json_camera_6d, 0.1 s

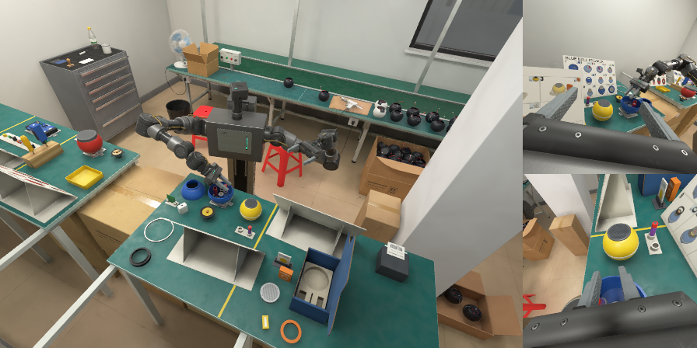R -179 64 1374, 72 62 32, -26 66 -70, 32. L 184 -90 1342, -81 42 -41, -59 -57 58, 110. Base. Camera 1140, 5 -73 -68
{"right": {"position": [-0.179, 0.064, 1.374], "rotation": [0.647, -0.423, -0.634, -0.258, 0.662, -0.704], "gripper": 0.032}, "left": {"position": [0.184, -0.090, 1.342], "rotation": [-0.012, -0.709, -0.705, -0.588, -0.565, 0.579], "gripper": 0.110}, "base": [0.000, 0.000, 0.000]}

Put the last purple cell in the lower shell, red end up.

{"right": {"position": [-0.155, 0.104, 1.340], "rotation": [0.632, -0.402, -0.662, -0.308, 0.654, -0.691], "gripper": 0.037}, "left": {"position": [0.184, -0.089, 1.342], "rotation": [-0.012, -0.709, -0.705, -0.587, -0.566, 0.579], "gripper": 0.110}, "base": [0.000, 0.000, 0.000]}
